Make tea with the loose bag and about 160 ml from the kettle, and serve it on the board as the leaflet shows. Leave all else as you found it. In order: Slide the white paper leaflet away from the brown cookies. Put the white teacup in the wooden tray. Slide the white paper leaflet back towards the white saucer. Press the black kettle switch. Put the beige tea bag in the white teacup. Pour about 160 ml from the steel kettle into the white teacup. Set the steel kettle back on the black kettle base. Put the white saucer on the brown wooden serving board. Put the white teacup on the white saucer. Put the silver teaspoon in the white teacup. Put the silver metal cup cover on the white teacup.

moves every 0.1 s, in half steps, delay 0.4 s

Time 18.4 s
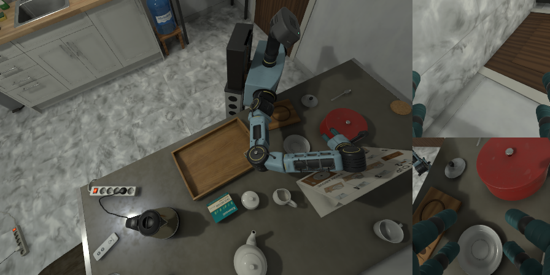C564 R608693324533565568564537433045t519470632i519530631m481530631r481470631e527693312 L609827568517563576496424564112t519566631i519434631m481434631r481566631e610720548

R407518369529536478500e477540512
R424528371530540472500e485536509
R443538371531544467500
R468552377531546463500
R487562386530550461500
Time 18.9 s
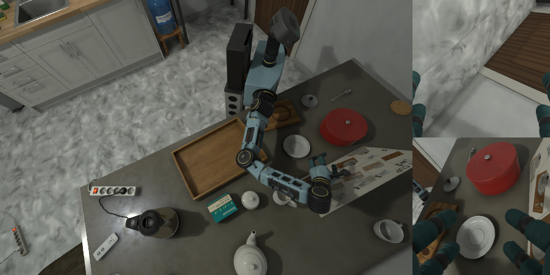C564 R592694301553549570555544428045t519470632i519530631m481530631r481470631e519703314 L609827568517563576496423564112t519566631i519434631m481434631r481566631e610720548

R503566405526548461500
R513566425523544465500
R516554449516534472500e494546513
R514542468511526479500e496546512
R509524483
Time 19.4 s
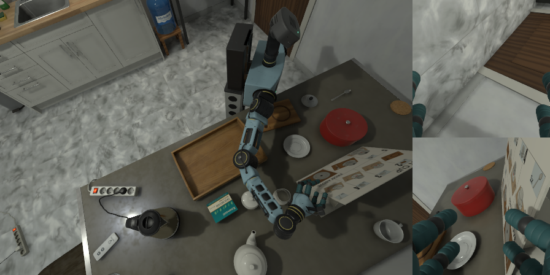C564 R584701277579519559544549425045t519470632i519530631m481530631r481470631e517709316 L609827568517563576496423564112t519566631i519434631m481434631r481566631e610720548

hold
hold
hold
hold
hold
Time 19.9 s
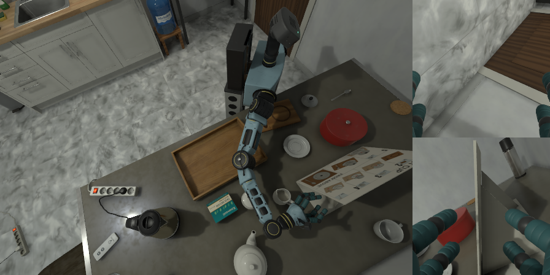C564 R587710268590501543537550422045t519470632i519530631m481530631r481470631e516716318 L609827568517563576496423564112t519566631i519434631m481434631r481566631e610720548

R501498502
R502498503
hold
hold
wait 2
R501496506t500506500i500495500m500495500r500505500
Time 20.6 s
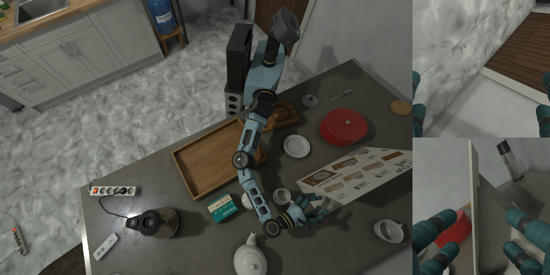C564 R587710268590501543537550422045t519470632i519530631m481530631r481470631e516716318 L609827568517563576496423564112t519566631i519434631m481434631r481566631e610720548

R506496510
R513494518501500497500t500506499i500495500m500495500r500505500
R523494523t500505499i500495500m500495500r500505500
R533494527i500495500m500495500r500505500
R541494529t500507498i500489497m500489497r500511497
R545496529t500501500i500498500m500498500r500502500
R546498526t500507498i500488496m500488496r500512496
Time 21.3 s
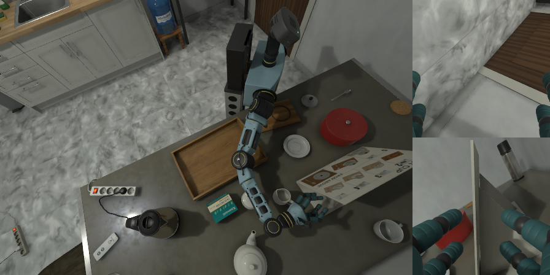C564 R589710270590500543537550422032t519477631i519525631m481525631r481475631e515717319 L609827568517563576496423564112t519566631i519434631m481434631r481566631e610720548

R540498520t500498501i500503501m500503501r500497501
R530498515
R518498510i500506502m500506502r500494502
hold
hold
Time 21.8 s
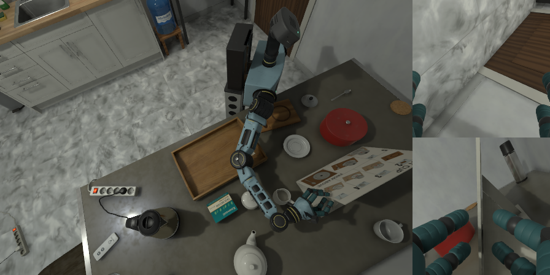C564 R597709275590499543537550422016t519483630i519515629m481515629r481485629e514719320 L609827568517563576496423564112t519566631i519434631m481434631r481566631e610720548

hold
hold
Rt500504500i500495500m500495500r500505500
hold
Rt500504500i500495500m500495500r500505500
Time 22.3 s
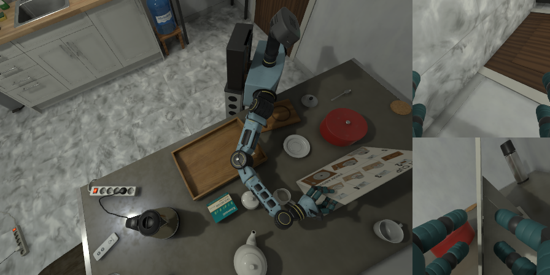C564 R599709276590499543537550422025t519479631i519521631m481521631r481479631e514719320 L609827568517563576496423564112t519566631i519434631m481434631r481566631e610720548

Rt500504500i500495500m500495500r500505500
Rt500504500i500495500m500495500r500505500
Rt500504500i500495500m500495500r500505500
Rt500504500i500495500m500495500r500505500
Rt500504500i500495500m500495500r500505500
Rt500504500i500495500m500495500r500505500
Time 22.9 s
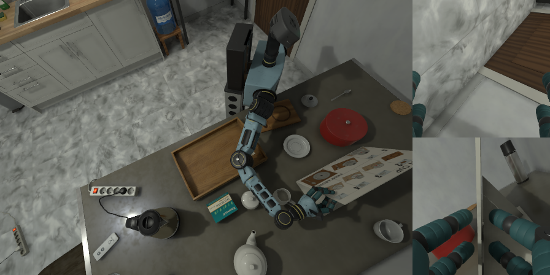C564 R599709276590499543537550422010t519486631i519513631m481513631r481487631e514719320 L609827568517563576496423564112t519566631i519434631m481434631r481566631e610720548

Rt500504500i500495500m500495500r500499500
Rt500501500i500499500m500499500r500501500
Rt500503498i500494497m500494497r500508497
Rt500507496i500488494m500488494r500515493
Rt500510495i500485492m500484492r500518491
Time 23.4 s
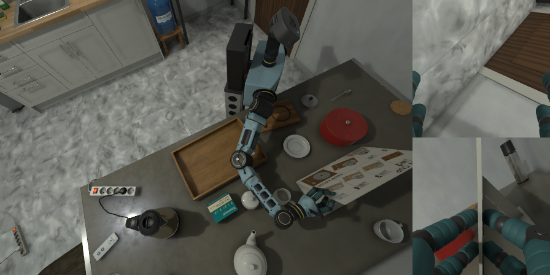C564 R599709276590499543537550422000t519491631i519507631m481507631r481491631e514719320 L609827568517563576496423564112t519566631i519434631m481434631r481566631e610720548

R501500502m500485492
R505500504r500516492
R511500507
R521500511
R527500514
R530500515
R529500513
R523500512
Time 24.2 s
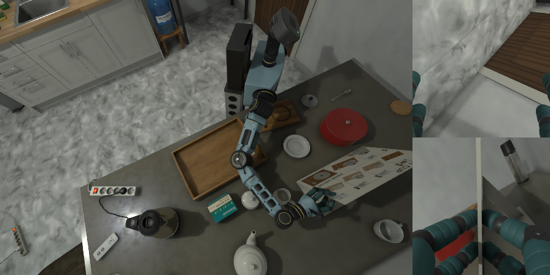C564 R601709277590499543537550422000t519492630i519506630m481506631r481492631e515719320 L609827568517563576496423564112t519566631i519434631m481434631r481566631e610720548

R517500509
hold
hold
hold
hold
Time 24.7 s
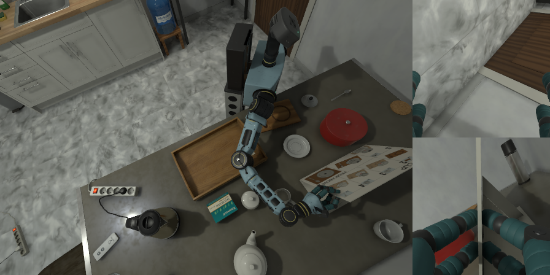C564 R606709279590499543537550422000t519492630i519506630m481506631r481492631e515719319 L609827568517563576496423564112t519566631i519434631m481434631r481566631e610720548

R507500503
R513500506500502500500
R526500512500504500500
R537500519500506500500
R550500526500508500500
R561500531500510500500
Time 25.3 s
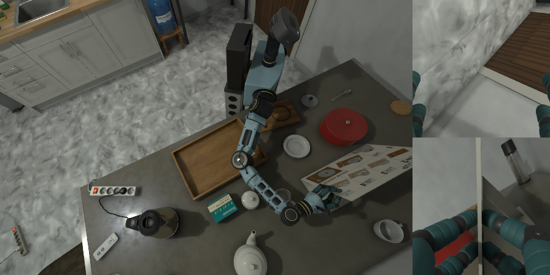C564 R607709280590499543537550422000t519492630i519506630m481506631r481492631e515719319 L609827568517563576496424564112t519566631i519434631m481434631r481566631e610720548

R565500533500510500500e504510502
R567500534500510500500
R567500534500510500500
R569500533500510500500
R569500533500512500500
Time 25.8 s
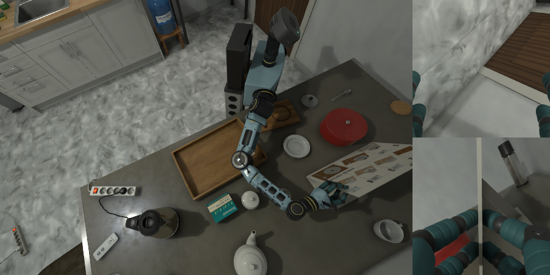C564 R616709284592500538533550420000t519492630i519506630m481506630r481492631e515720319 L609827568517563576496424564112t519566631i519434631m481434631r481566631e610720548

R569500533500512500500
R564500532500512500500
R557500529500510500500e509474488
R545500524e506468487
R534500517500506500500e504468488
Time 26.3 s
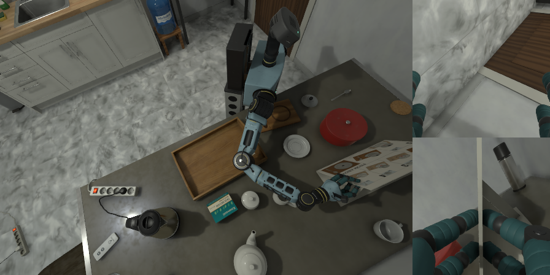C564 R630709291595500532528550418000t519492630i519506630m481506630r481492631e517719318 L609827568517563576496424564112t519566631i519434631m481434631r481566631e610720548

Re503482493
hold
hold
hold
hold
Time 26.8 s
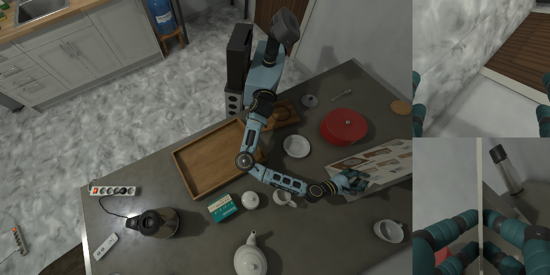C564 R638709294596500528524550417000t519492630i519506630m481506631r481492631e519714316 L609827568517563576496424564112t519566631i519434631m481434631r481566631e610720548

Rt500504499i500493497m500493497r500508497
Rt500499500i500499500m500499500r500499500
Rt500498500i500502500m500502500r500498500
Rt500496500i500504500m500504500r500496500
Rt500490500i500513500m500513500r500490500
Rt500477500i500524500m500524500r500477499
Rt500469500i500532500m500532500r500469499
Rt500465500i500537500m500537500r500464500
Rt500472500i500531500m500531500r500470500
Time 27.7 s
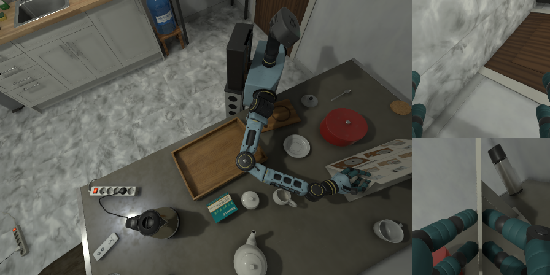C564 R638709294596500528524550417009t519486631i519511631m481511631r481487631e519714316 L609827568517563576496423564112t519566631i519434631m481434631r481566631e610720548

Ri500520499m500520499
hold
Ri500504499
hold
hold
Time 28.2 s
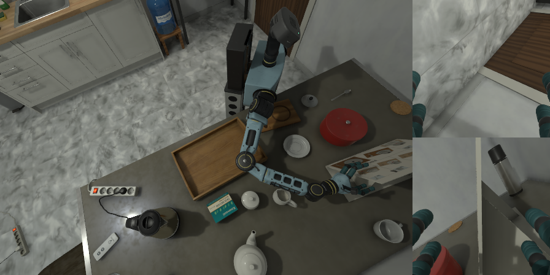C564 R638709294596500528524550417098t519442631i519556632m481556632r481444632e519714316 L609827568517563576496423564112t519566631i519434631m481434631r481566631e610720548

R496500500
R490500499
R479500496
R464498491
R452498487
R442494481498502501500
R439488472495506503500
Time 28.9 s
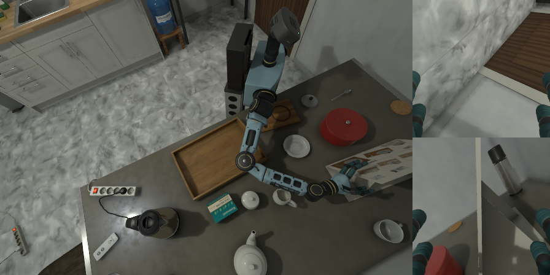C564 R637709294596500528524550417104t519440631i519560631m481559631r481441631e518715317 L609827568517563576496423564112t519566631i519434631m481434631r481566631e610720548

R437478458489514509500
R443474436482522513500
R449472412476528519500
R460480387472532524500
R473492369473536525500
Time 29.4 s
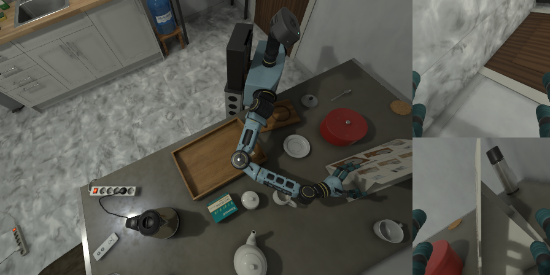C564 R627708290597502525521549415104t519440631i519560631m481559631r481441631e513718320 L609827568517563576496423564112t519566631i519434631m481434631r481566631e610720548

R494510363473536525500
R519524369474536527500
R549538384475536529500
R578546404478536530500
R603550424480536529500
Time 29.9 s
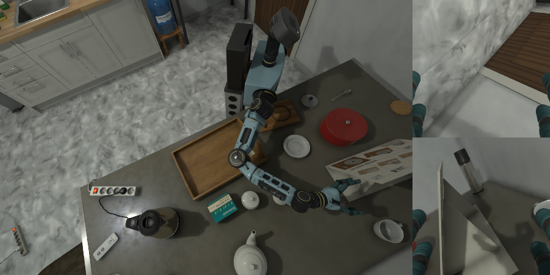C564 R620706269598518504497536407104t519440631i519560631m481560631r481441631e512711318 L609827568517563576496423564112t519566631i519434631m481434631r481566631e610720548

R626552445480534529500
R638554458482532527500e634434478
R645552466483532529500e653446490
R641550471484532528500e664462501
R630544471485530525500
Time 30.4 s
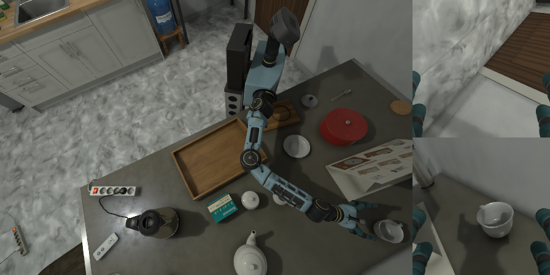C564 R637715249591536478470518406104t519440631i519560631m481560631r481440631e527697312 L609827568517563576496423564112t519566631i519434631m481434631r481566631e610720548

R607534475487526522500
R578522479491520517500
R549512484493514511500
hold
hold
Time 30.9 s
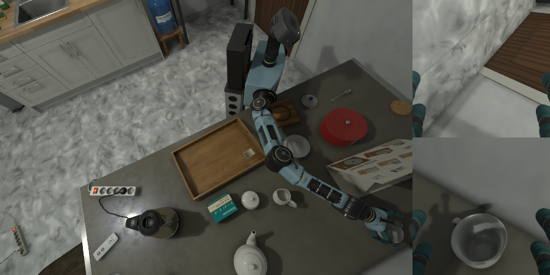C564 R659724243579547461453505412104t519440631i519560631m481560631r481440631e555690312 L609827568517563576496423564112t519566631i519434631m481434631r481566631e610720548

hold
hold
hold
R499506503
R497516502
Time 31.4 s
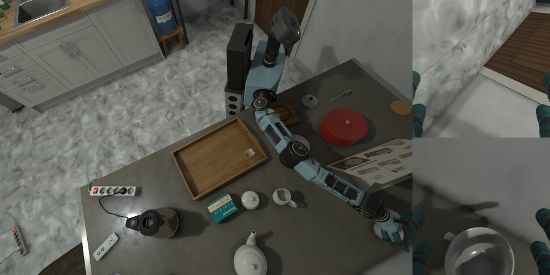C564 R665726241574550455448500415104t519440631i519560631m481560631r481440631e566690315 L609827568517563576496423564112t519566631i519434631m481434631r481566631e610720548

R495532503
R495548503500498500500
R493560504
R493566504500496500500
R493564504
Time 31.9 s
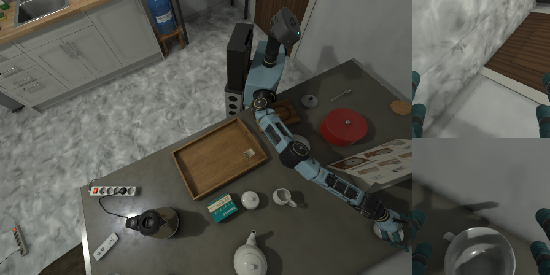C564 R665729241574550454448500415104t519440631i519560631m481560631r481440631e566691315 L609827568517563576496424564112t519566631i519434631m481434631r481566631e610720548

R493556504
R495546503
R497536502
R498526501
R499516503
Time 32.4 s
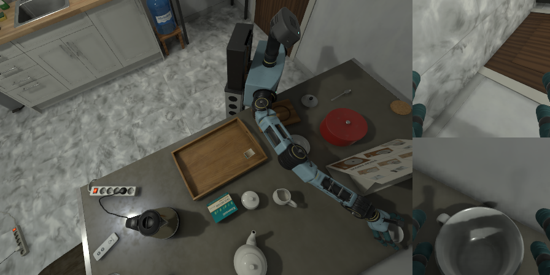C564 R664740242575550456449500414104t519440631i519560631m481560631r481440631e566697314 L609827568517563576496424564112t519566631i519434631m481434631r481566631e610720548

hold
R499502503
hold
hold
Rt500505500i500495500m500495500r500504500
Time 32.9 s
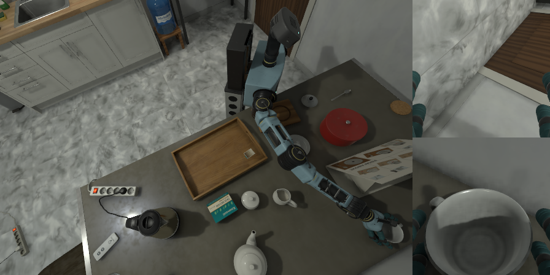C564 R664745242575550456449500414104t519440631i519560631m481560631r481440631e566700315 L609827568517563576496423564112t519566631i519434631m481434631r481566631e610720548

hold
Rt500505500i500495500m500495500r500504500
Rt500505500i500495500m500495500r500504500
Rt500505500i500495500m500495500r500504500
Rt500505500i500495500m500495500r500504500
Rt500502500i500495500m500495500r500504500
Rt500499500i500495500m500495500r500504500
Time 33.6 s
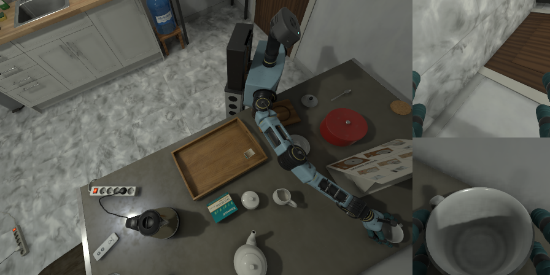C564 R664745242575550456449500414090t519447631i519553631m481553631r481446631e567700315 L609827568517563576496423564112t519566631i519434631m481434631r481566631e610720548

Ri500499500m500495500r500504500
Ri500501500m500495500r500504500
Ri500501500m500495500r500504500
Rm500495500r500504500
Rm500499500r500504500
Rm500501500r500504500
Rt500508501i500487501m500487500r500512500
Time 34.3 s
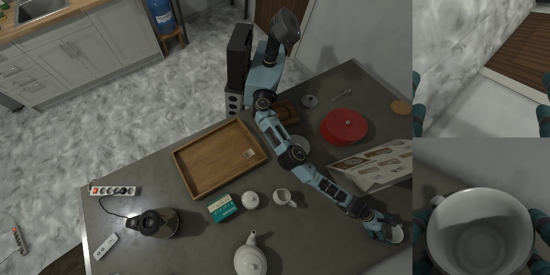C564 R664745242575550456449500414085t519448631i519550631m481544631r481454631e566700315 L609827568517563576496423564112t519566631i519434631m481434631r481566631e610720548

Rt500518501i500473499m500473497r500525498
Rt500525499i500462495m500463492r500536493 L500498500
R498494501 L502492496498496501500
R498490501 L508480490497490502500
R497480502t500522499 L516460481493478504500
R497472502 L526440470489468509500
R497462502 L537416457486454511500
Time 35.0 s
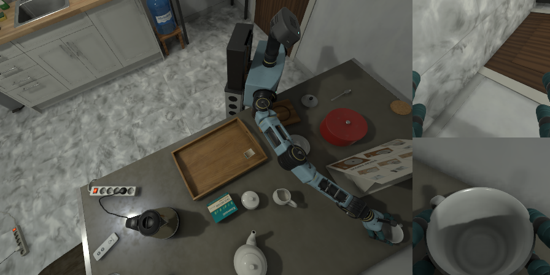C564 R665745242575550456449500414079t519452631i519547631m481542631r481457631e567700315 L609827568517563576496424564112t519566631i519434631m481434631r481566631e610720548

R497454502500498500500 L545396447480444514500
R495448503500494500500 L552380438476434514500
R491448505500488500500 L555372432472430512500
R482452509500480500500 L555368429471428510500
R473456517500472500500 L555366429470428509500
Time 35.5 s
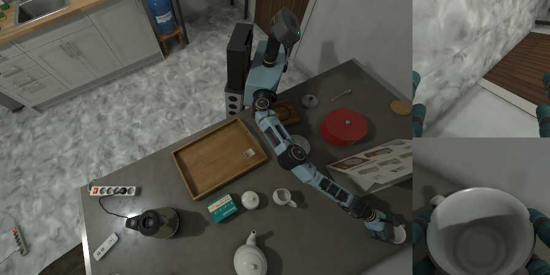C564 R664739242575550456450500414079t519452631i519547631m481542631r481457631e565697314 L615813561493569572483428568112t519566631i519434631m481434631r481566631e607708553

R457460526502462499500 L556366431469428507500
R443462537502454499500 L555364432467428504500
R426464547501450497500 L553364433468426501500
R413466557499448498500 L553364433468426498500
R401468564499450498500 L553364433469426495500e484500505
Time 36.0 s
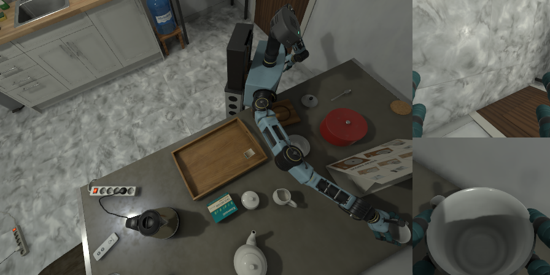C564 R661732244579551466461499408079t519452631i519547631m481542631r481457631e560696312 L624791549464579550458438567112t519566631i519434631m481434631r481566631e599697557

R395472570499452498500 L553366433470426493500
R391474575500454500500 L551366434470428490500
R389478576502458499500 L549366433471428487500
R390480578502460499500 L549366433473428486500
R390484578502462499500 L549364433474426483500
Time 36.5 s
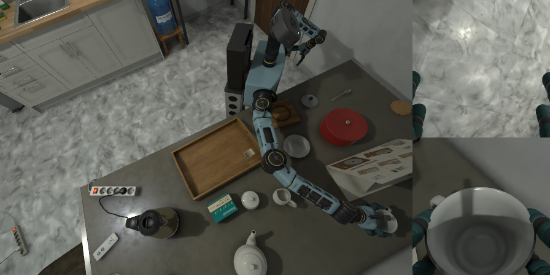C564 R644726256586550494493499400079t519452631i519547631m481542631r481457631e541697310 L635763534451587509425454548112t519566631i519434631m481434631r481566631e594694558

R389486579502462499500 L549364433474426481500
R389486579501462502500e415512530 L547364434478426478500e486498504
R389488579501464502500 L546366433479426477500e488504503
R391490580501464502500 L546366430483426475500e494504501
R391492580503464501500 L546366430483426473500e504506500
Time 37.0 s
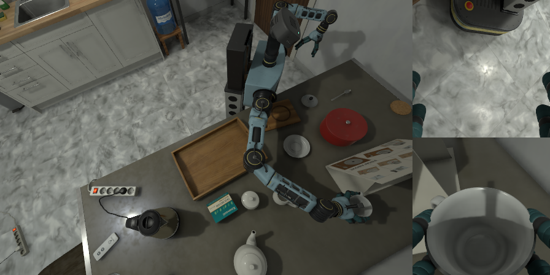C564 R626723269586550513515499401079t519452631i519547631m481542631r481457631e522698313 L644741522464590477407467518112t519566631i519434631m481434631r481566631e591694558

R391492580503464501500 L546366430487426471500
R391492580503464501500 L544368429490428471500
R390492581502466499500 L543372432492430472500
R390492581502464499500 L539384437493438474500
R390494581501464502500 L535400446495446477500
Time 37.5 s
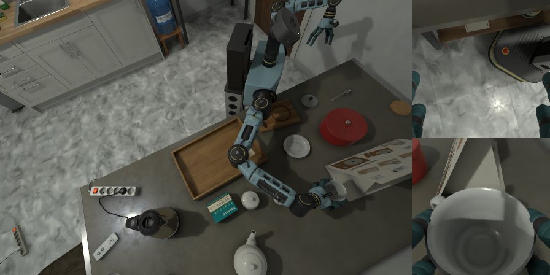C564 R603721285580550533539499408079t519452631i519547631m481542631r481457631e507700320 L655713507499591458406485471112t519566631i519434631m481434631r481566631e591694558

R390494581501462502500 L526424458498458480500
R390494581501462502500e453516550 L519444470498470485500
R390496581503462501500
R390496581503460501500
R389498579503458501500 L501494497499496498500
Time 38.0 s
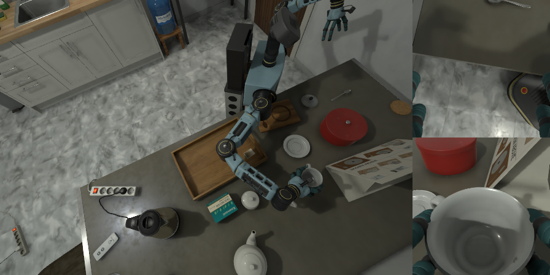C564 R582720300571550550558499418079t519452631i519547631m481542631r481457631e495702329 L662694497528588461421498438112t519566631i519434631m481434631r481566631e600693556

R389498576501458502500
R392500572501456502500 L500498500
R393500567501456502500
R396502560501456502500e477484535
R399504554501456502500e477436535 Le503502498
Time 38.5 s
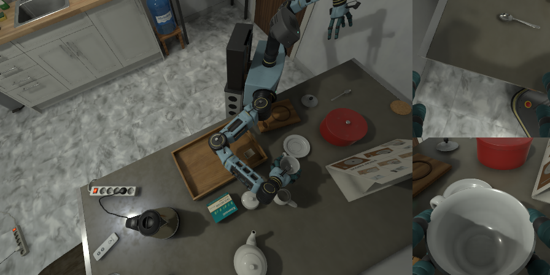C564 R561719315557550565576499435079t519452631i519547631m481542631r481457631e487704339 L663691495533587462425500434112t519566631i519434631m481434631r481566631e603693555

R401506546501458502500e485380533
R403506540503458501500e500336528
R404506535503458501500e525318518
R401506529501456502500e547322509
R398508524501454502500e564340501
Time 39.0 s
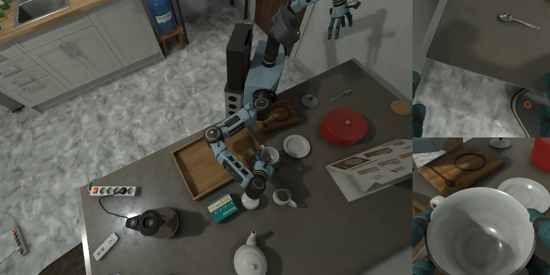C564 R543720324539550577590499455079t519452631i519547631m481542631r481457631e481698346 L663691495533587462425500434112t519566631i519434631m481434631r481566631e604693555

R391510521501452502500e569370494
R385514518501448502500e563402492
R382516517501446502500e548432494
R382520517501442502500e542450496
R388522516499440503500e541454494
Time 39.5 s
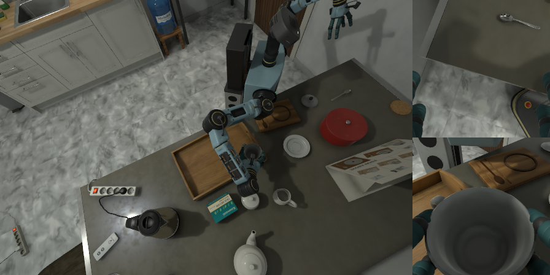C564 R522722330514550586599499485079t519452631i519547631m481542631r481457631e488667349 L664691495533587462425500434112t519566631i519434631m481434631r481566631e603693555

R400526516499440503500e546454491
R415526514501442502500e564448482
R435526511501446502500e574448476
R451524508500454500500e582450474
R468518505500464500500e574460476
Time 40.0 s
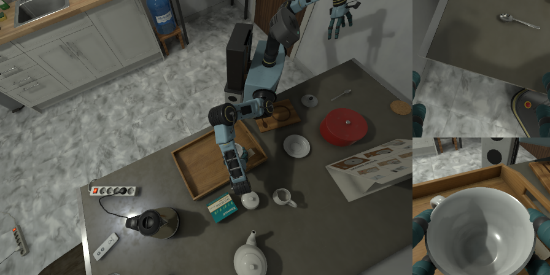C564 R502726333486550585599499517079t519452631i519547631m481542631r481457631e496656348 L663691495533587462425500434112t519566631i519434631m481434631r481566631e603693555

R481514504500474500500e561472482
R489508502e541482487
hold
hold
hold
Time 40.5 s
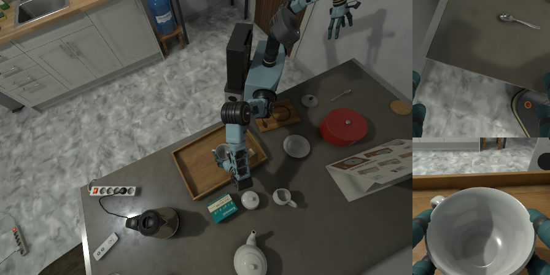C564 R492731334461549578589499545079t519452631i519547631m481542631r481457631e510648344 L664691495533587462425500434112t519566631i519434631m481434631r481566631e603693555

R498498501498500501500
hold
hold
hold
hold
L499500503
